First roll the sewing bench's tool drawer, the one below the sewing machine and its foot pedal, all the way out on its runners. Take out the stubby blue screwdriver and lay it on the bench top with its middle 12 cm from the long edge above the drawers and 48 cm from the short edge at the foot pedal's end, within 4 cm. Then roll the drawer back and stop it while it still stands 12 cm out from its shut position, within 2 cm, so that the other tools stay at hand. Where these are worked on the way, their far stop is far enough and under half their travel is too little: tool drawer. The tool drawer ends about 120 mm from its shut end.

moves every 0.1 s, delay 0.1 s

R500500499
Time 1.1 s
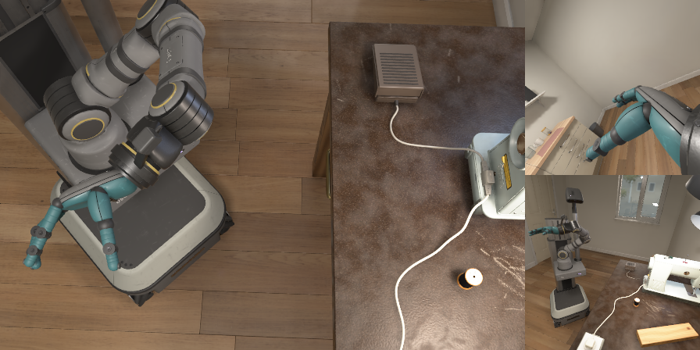C568 R447643280495511401401512506081t513490603i518589604m503590605e460676391

R500502499
R500508499e500508500
R499516499e500517500
R499526499e500525500
R499533499e501531502
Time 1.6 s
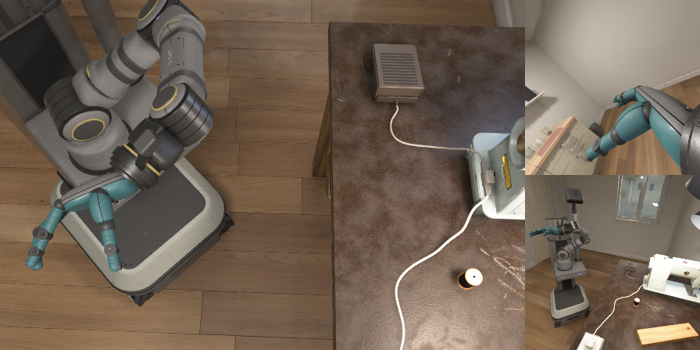C568 R447645280495511401401512506081t513490603i518589604m503590605e460678392

R500535499e501532502
R500533499e501531501
R500531499e500530500
R499529499e500530500
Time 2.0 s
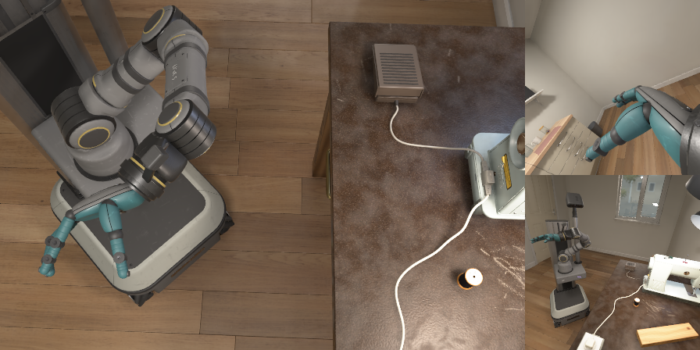C568 R447655280495511401401512506081t513490603i518589604m503590605e460687392

R499530499e500530500
R499529499e500529500
R500527499e499528499
R500520499e498524497
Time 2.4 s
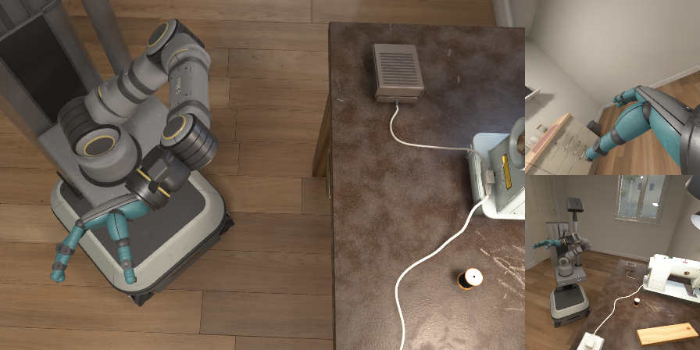C568 R447664280495511401401512506081t513490603i518589604m503590605e460697392

R500512499
hold
hold
hold
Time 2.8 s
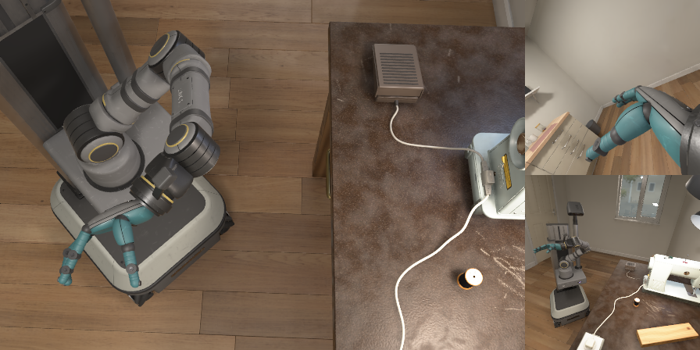C568 R447669280495511401401512506081t513490603i518589604m503590605e460703391

R500501499
R505504500502498499500t500506501i500494501m500494500
R512509501503495497500t500511501i500489501m500488500
R525517503506491494500t500511501i500488501m500488500
R537525504509487491500t500512500i500489500m500488500
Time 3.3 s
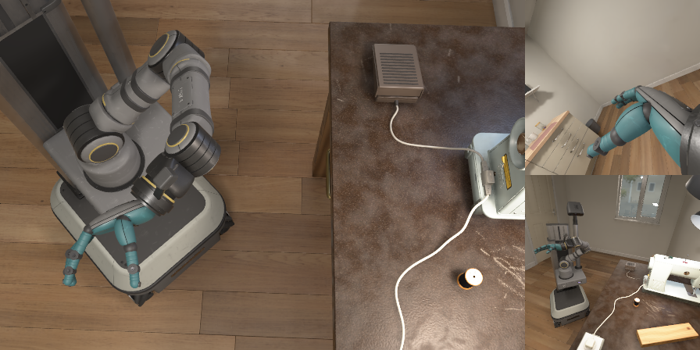C568 R448670281497513401401512505076t513495604i518583606m503584605e459702392

R546531506512484489500t500511500i500489500m500488500
R552535507515482488500t500512500i500489500m500488500
R553536509516481488500t500512500i500489500m500488500
R553537511517481488500t500511500i500490500
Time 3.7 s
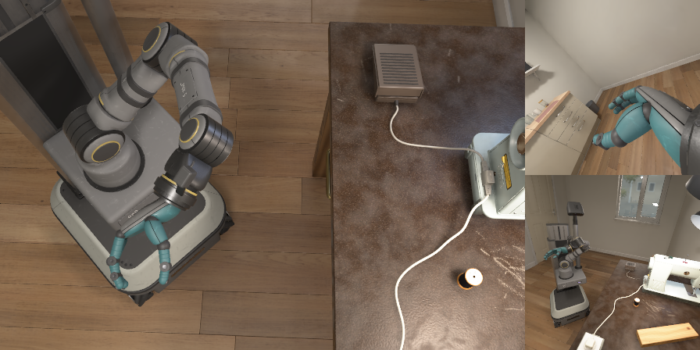C568 R461679282513522403403523492047t513509605i518569606m503569605e456700395

R552536512517481487500t500504500i500494500m500495500
R552536514517482487500t500503500i500496500m500496500
R551537515518482488500t500502499i500496499m500498499
R550537518518482489500t501513497i500491498m500495499e483484496
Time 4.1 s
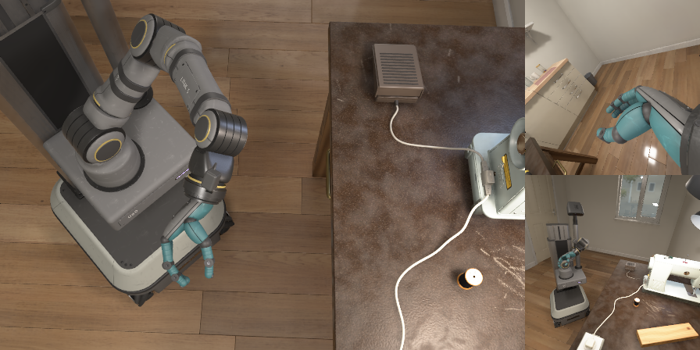C568 R478691286535535413410538479030t513518605i518559606m503560605e451696397

R548537520519482489500t500502500i500499500m500499500e482483494
R547536523519483489500t501509498i500496499m500497499e483484492
R545536526520483490500t499495501i500505501m500502501
R544536529520483491500
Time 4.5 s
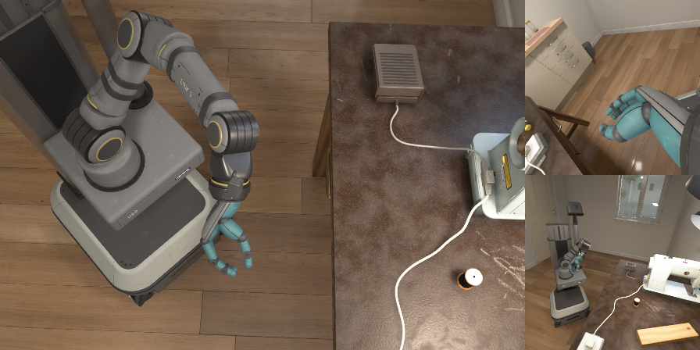C568 R494703293555545430420553472019t513524604i518554605m504557605e446692396

R540537533520483491500m500502501
R537537536521484492500
R533537539521484492500
R529537539522484493500
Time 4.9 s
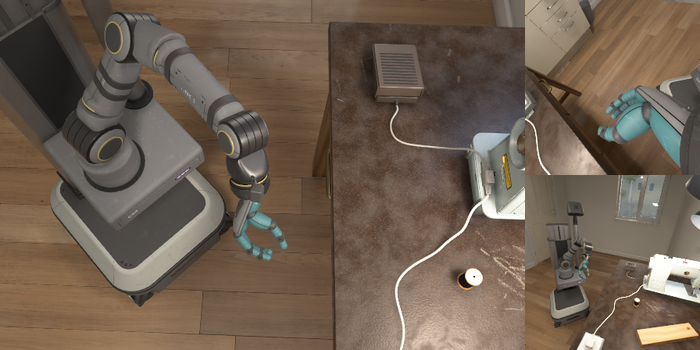C568 R508714304570552451431566471026t512520604i518558605m503559605e442688393

R526537540522484493500
R522537541522484494500
R519537542522484495500
R517538542522484495500
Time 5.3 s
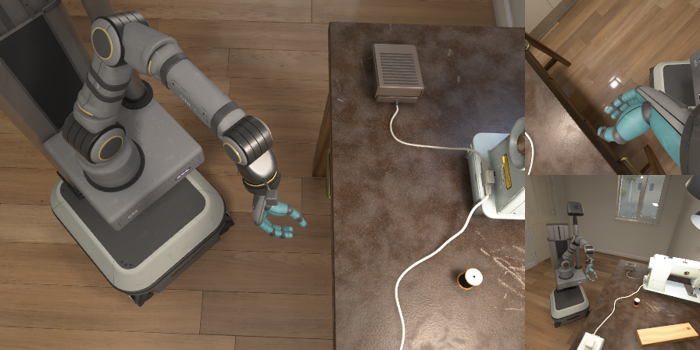C568 R517726317580555476440577477026t512520604i518558605m503559605e438685390

R514538543522484496500
R513538543522483497500
R511537544522483497500
R510537543522484498500
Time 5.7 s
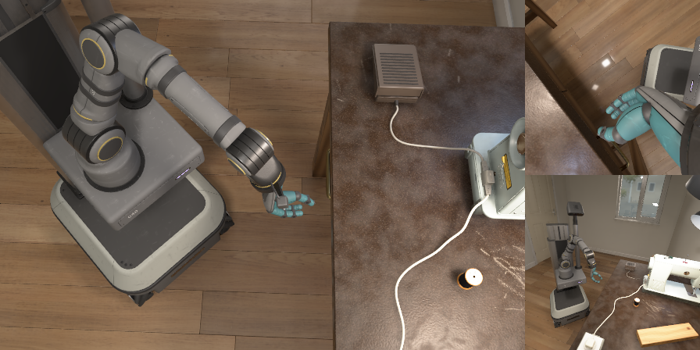C568 R522738331584554503447584486026t512520604i518558605m503559605e435682384

R508535542522484499500
R506533539520486499500
R505527531516488500500
R503519522512492500500
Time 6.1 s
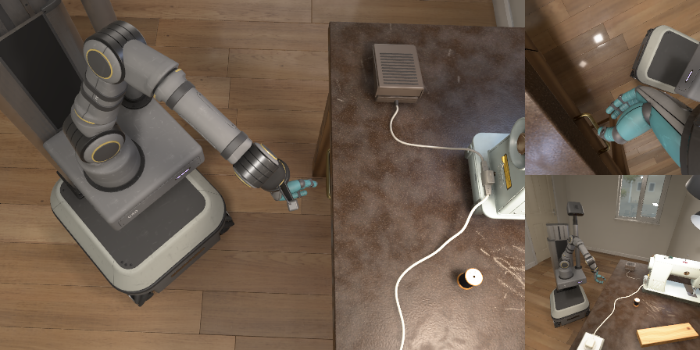C568 R525749345582549529450586496026t512520604i518558605m503559605e438683381

R502511512507495500500
hold
hold
hold
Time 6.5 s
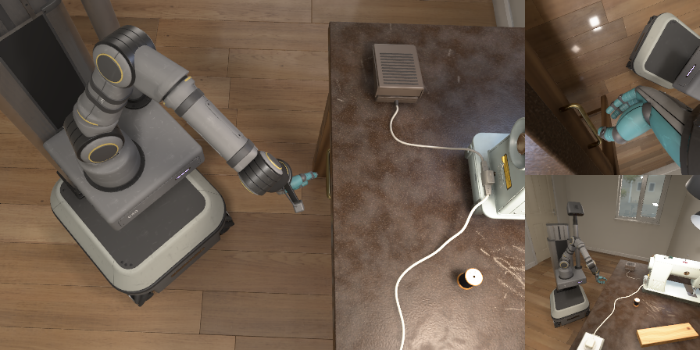C568 R526754351580545539450587502026t512520604i518558605m503559605e441684380

hold
R503503502
R508507504
R515513508
R521517511
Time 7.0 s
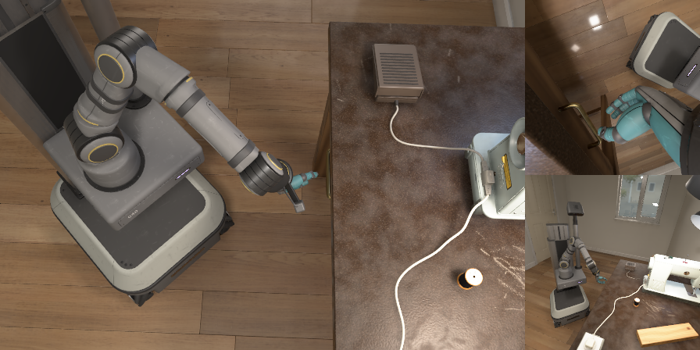C568 R527755352580545540450587502026t512520604i518558605m503559605e442685380

R523519512
R524518512
R523516512
R521513510
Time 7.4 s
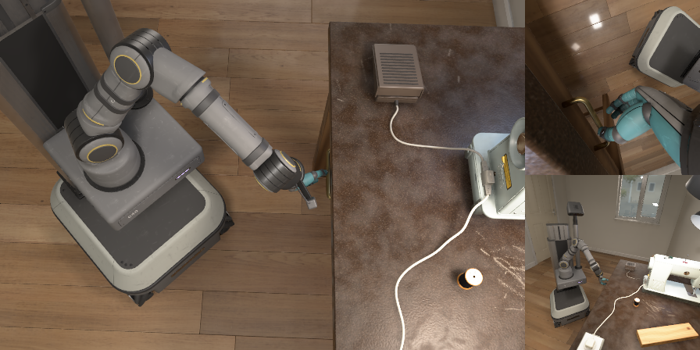C568 R533760356580545540450587502026t512520604i518558605m503559605e448689382

R516510508
R511507505
R506503502
hold
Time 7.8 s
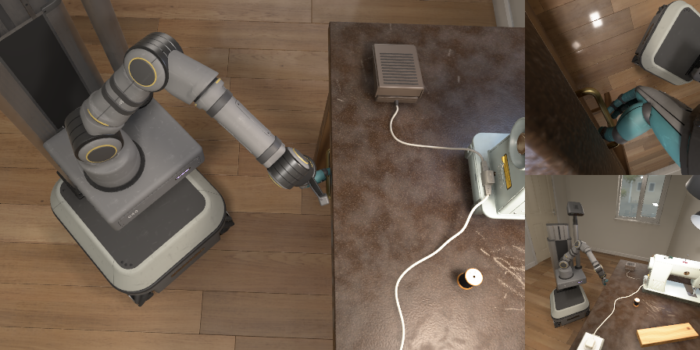C568 R539764359580545540450587502026t512520604i518558605m503559605e452692383

R501500500
Rt500503500i500497500m500497500
Rt500505500i500494500m500495500
Rm500494500
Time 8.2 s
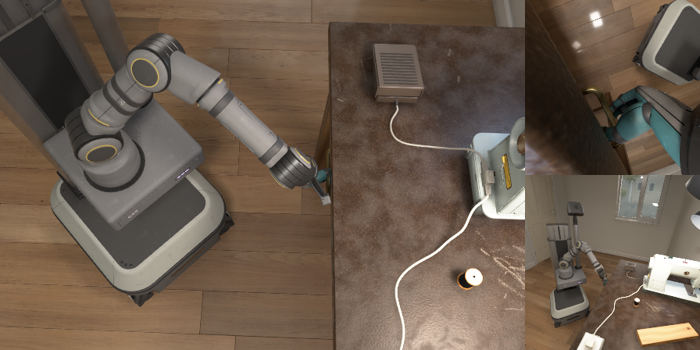C568 R540764359580545540450587502024t512521604i518557606m504557606e453693383

Rt500504500i500494500m500494500
Rt500504500i500494500m500494500
Ri500494500m500494500
Rt500504500i500494499m500494499
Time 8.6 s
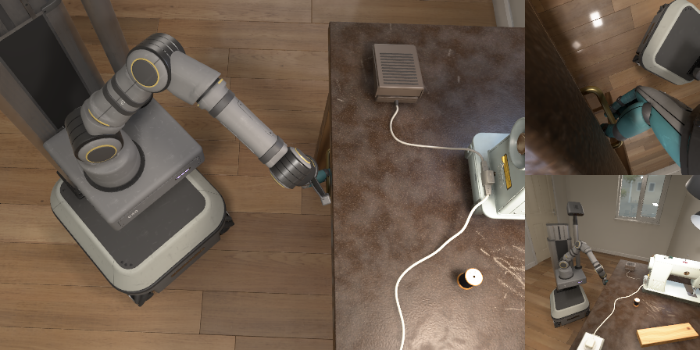C568 R540764359580545540450587502011t513526604i518550606m504550606e453693383

Rt500504500i500494499m500494499
Rt500504500i500495500m500495500
Rt500504500m500498500
Rt500504500m500501500
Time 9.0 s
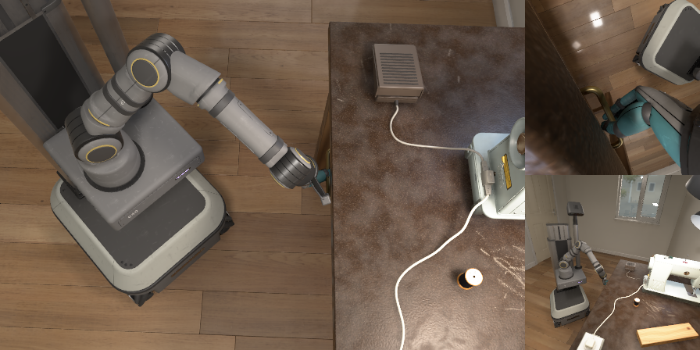C568 R540764359580545540450587502001t513530604i518544606m503544606e453693383

Rt500501500i500498499m500498499
Rt501511496i499490496m500494498
Rt503522490i498483492m501490495
Rt504528485i498481490m501489494
hold
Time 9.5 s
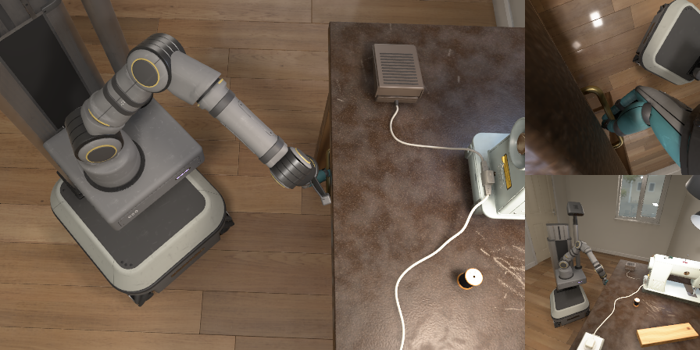C568 R540765359580545540450587502000t513533604i518541605m504542605e453693383

Ri498481490
R497499499
R492499499500499501500
R485498499500499502500i498480489
R472498500500499505500e487490505
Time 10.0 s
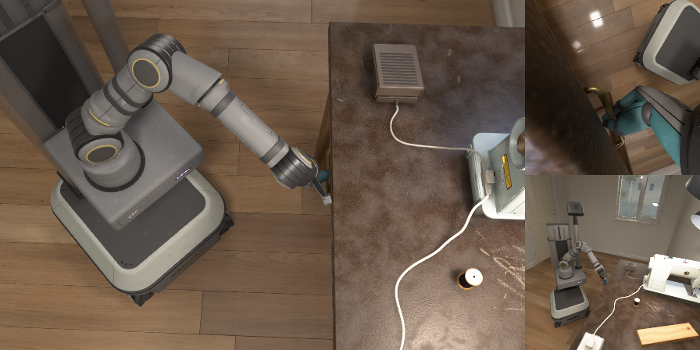C568 R540765359580545540450587502000t513535603i517541605m505540604e453693383

R458498500500499507500
R445497501500500510500
R435497501501499512500
R429497501501499513500
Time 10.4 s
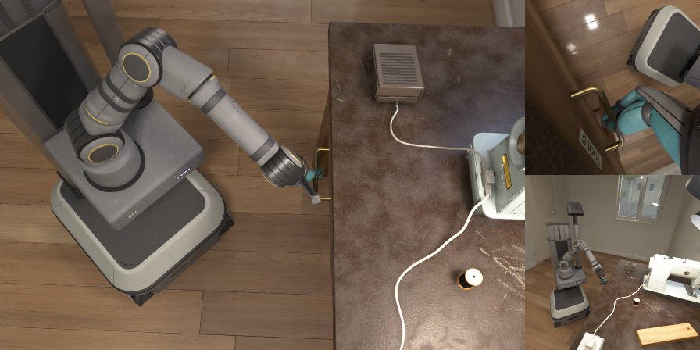C568 R531765359577550540445584501000t513534603i518540605m505540604e448689384

R427497501501499514500
R426497501501500514500
R426496501501500514500
R428497501501500514500
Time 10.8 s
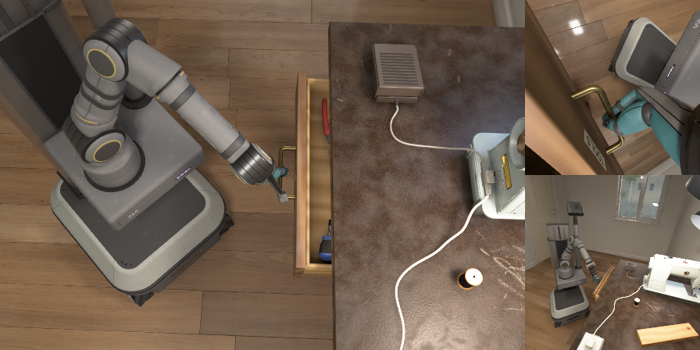C568 R510765360569559541435576502000t513535603i518541605m505541604e435681381

R431498502501499514500e428491427
R432498501501499514500e429501426
R433498501500499514500e433510440
R435497501499500513500e439513459
